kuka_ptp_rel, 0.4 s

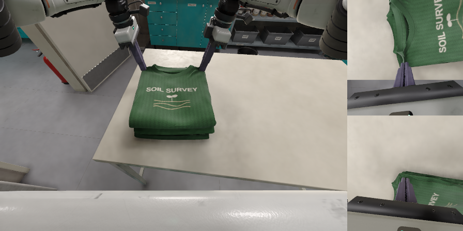R joints 105 10 -121 38 -49 81 112, 636 -129 893, 1 18 -98, -100 0 -1, 2. L joints 106 10 -123 39 -48 79 111, 641 135 892, 3 -17 -98, -100 0 -3, 2. Torso joints 266. Base. Head 0 55. Camera 142 0 1224, 58 0 -82, 0 -100 0

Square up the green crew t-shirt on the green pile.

R: PTP_REL {A1 -0.45, A2 -0.59, A3 0.09, A4 -1.69, A5 0.05, A6 0.59, A7 -0.77}
R: GRIP(0.0)
L: PTP_REL {A1 -0.37, A2 -0.15, A3 0.08, A4 -1.35, A5 0.02, A6 0.56, A7 -0.90}
L: GRIP(2.4)
